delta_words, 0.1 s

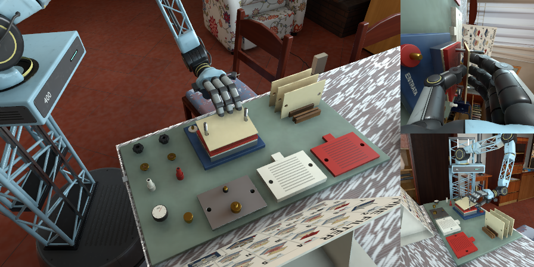R 34 595 654, 38 15 -92, 6 -99 -13, 0, tips 0 -12 175, 30 10 178, 0 10 178, -30 10 177. Base. Camera 709, -7 73 68, 100 9 0

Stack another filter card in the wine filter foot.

R down 2 tipaway 0 open 1t500519491i500490496m500489496r500490496 B500500500
